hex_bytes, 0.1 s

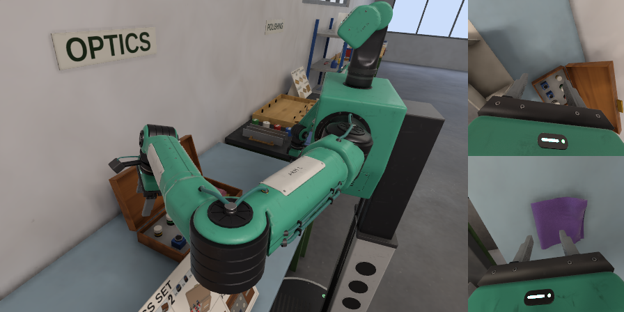R 364 769 1304, -2 100 -2, -46 -2 -89, 56. L -220 497 623, -29 95 10, -41 -22 88, 74. Base. Camera 829, 3 48 88, 100 -6 0

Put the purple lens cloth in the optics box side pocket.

81E7F987D8008008007E5800800800800800800531800800800
